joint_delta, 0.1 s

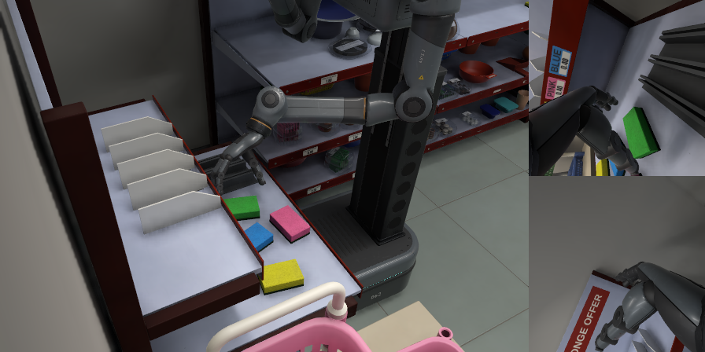R joints 8 7 -27 138 -23 -58 128, 545 -87 554, 70 70 15, 71 -67 -21, 96, tips 17 -13 122, 29 106 124, 6 107 125, -18 107 121. L joints 1 12 -34 91 -36 -64 32, 536 182 78, 11 48 -87, -99 9 -7, 96, tips 17 13 122, 29 -106 123, 6 -107 125, -18 -107 121. Torso joints 761. Camera 884 1040 898, -33 -68 -65, -90 43 0

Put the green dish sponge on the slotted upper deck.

R499500500500501501500500 L500504502482498517511500t500500500i500500500m500500500r500500500
